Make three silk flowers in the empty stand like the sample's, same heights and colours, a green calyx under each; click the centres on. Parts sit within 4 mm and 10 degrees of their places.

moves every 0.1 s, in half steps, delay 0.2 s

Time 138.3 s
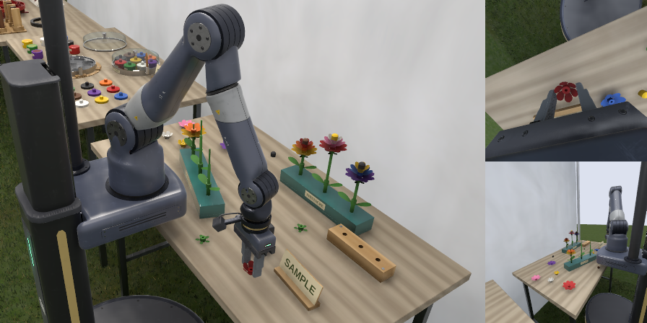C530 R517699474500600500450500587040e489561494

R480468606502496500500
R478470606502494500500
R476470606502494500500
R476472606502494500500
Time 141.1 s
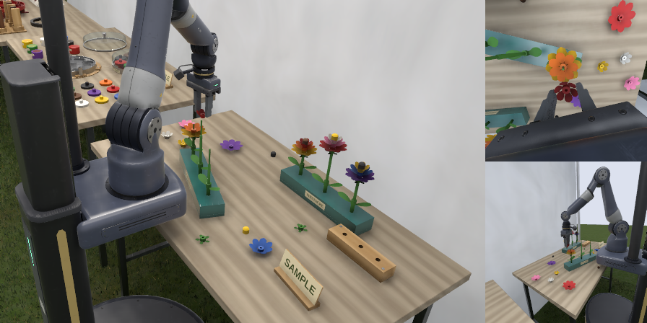C530 R480667611500600500428500570040e456550554

R501500496
hold
R501498496
hold
hold
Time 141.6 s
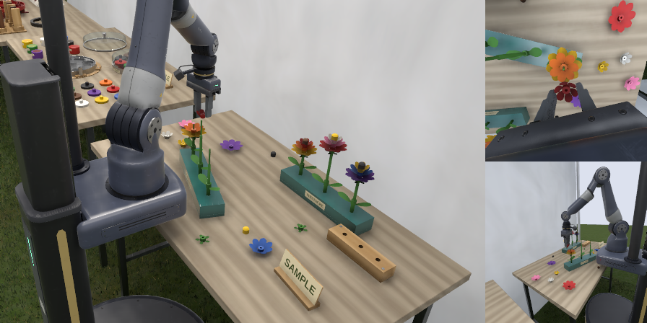C530 R480667610500600500428500570040e456550553

hold
R487500488
R475502476
R471504474
R475506478
R482506485
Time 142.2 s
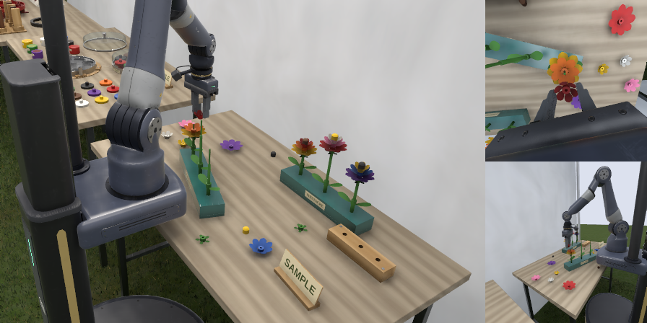C530 R477667608500600500428500570040e454549551

R491506491
R497508495
R500510498
R500512498
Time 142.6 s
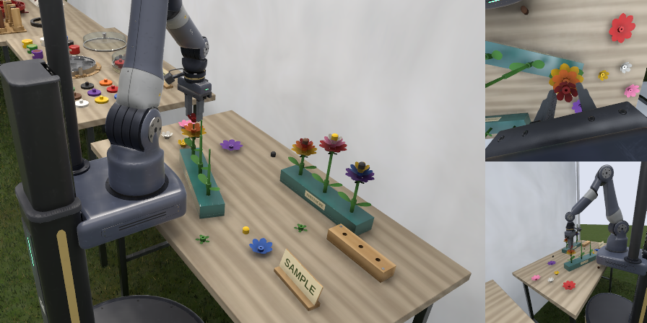C530 R473669605500600500428500570040e453548550

R500514498
hold
hold
hold
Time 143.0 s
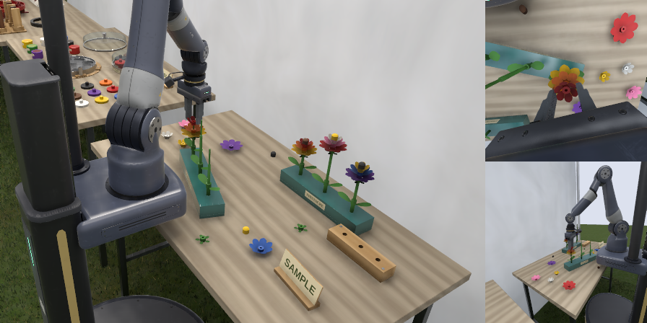C530 R473672605500600500428500570040e454549552

R500510498
R500520498
R500516498
R500506498500500500507
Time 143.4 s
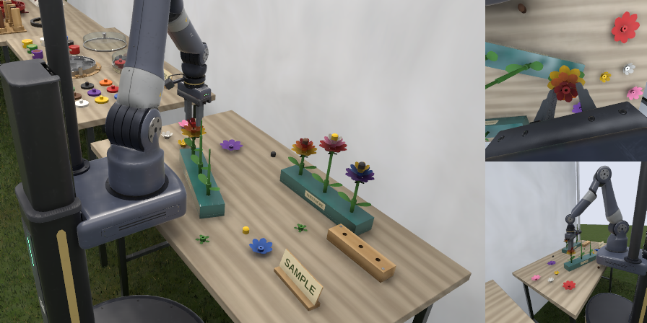C530 R473674605500600500428500570040e454550554

hold
hold
hold
hold
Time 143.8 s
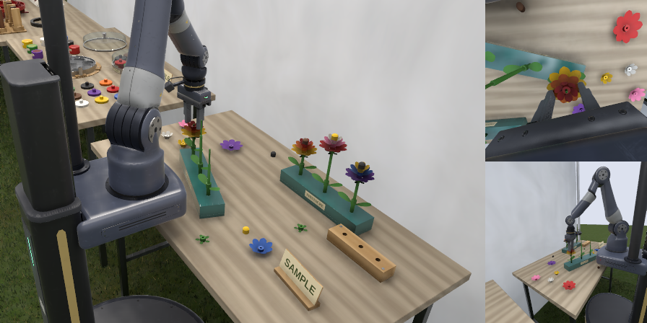C530 R473675605500600500428500570047e454550555

hold
R503476496
R507458493500500500497
R525462477500504500500
R548480460500508500500
R566500444500512500497
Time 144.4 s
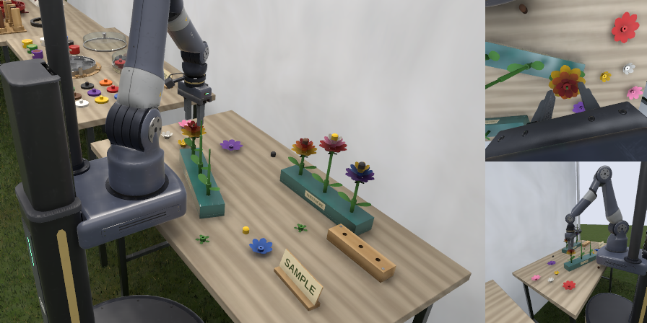C530 R474669604500600500428500570044e453548549

R576514434500514500500
R580524430500518500497
R580530428500520500500
R578530430498520498497
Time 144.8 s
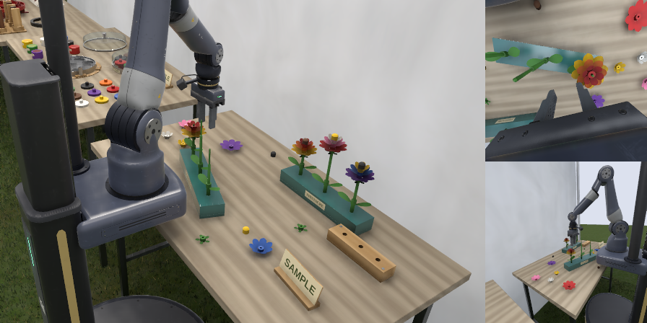C530 R488670591500600501436499576038e459548544

R582532428498522498500
R582532428498524498497
R582534428500524500500
R580532432500524500497
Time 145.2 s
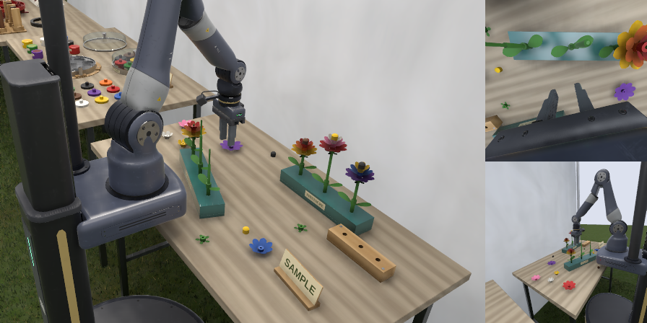C530 R505677576500600500449499586032e469550543

R580534430498524498500
R580534430498524498497
R580534432498522500500
R580534430498522500500
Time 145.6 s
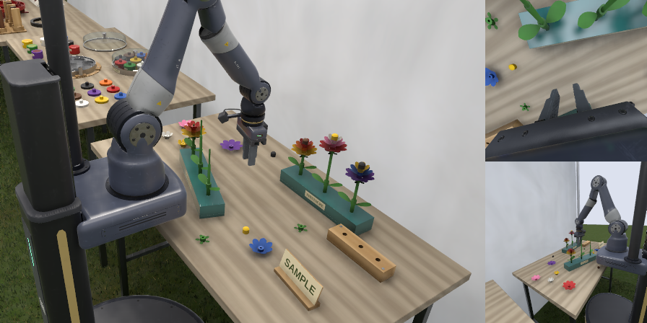C530 R522684560499600500465499594026e483555540

R580534432500522498500
R580534432500522498500
R580536432498520498500
R578540432498518498500
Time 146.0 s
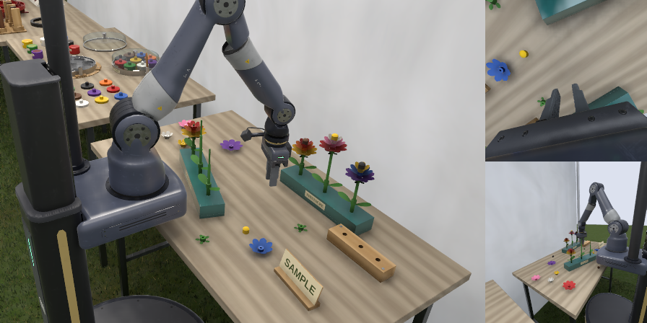C530 R538692545499600501481499598026e497562533

R571542437500518500500
R553540453500514500500
R537536469498510498500
R516520484498504498500
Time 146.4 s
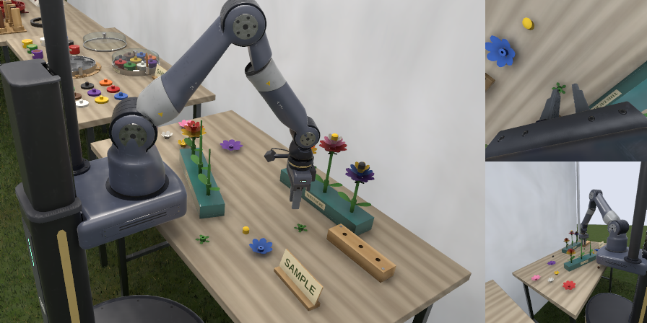C530 R554701531499600501495499600026e509572526

R505506495
hold
hold
hold
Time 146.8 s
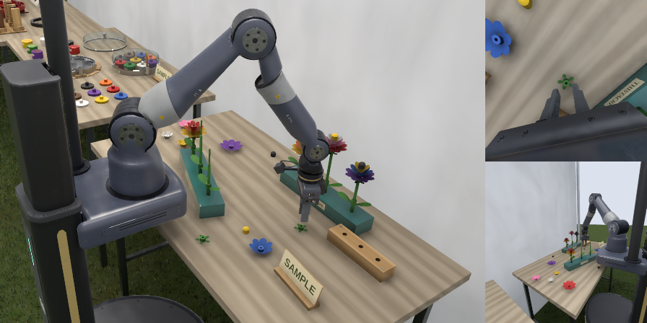C530 R557705527500600500497500600026e511575525

hold
R496498501
hold
R498498502
hold
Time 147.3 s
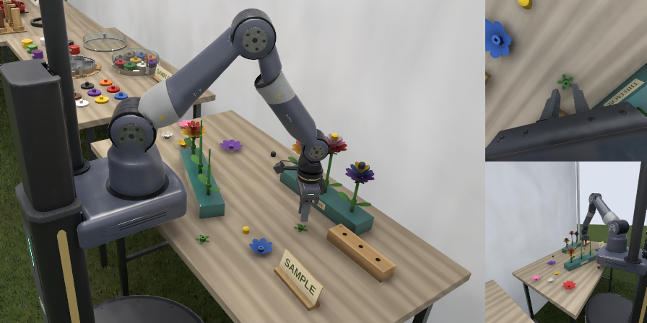C530 R557704528500600500497500600026e511574526

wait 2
R498516500
R498532498500502500500
R498536498
R498530498
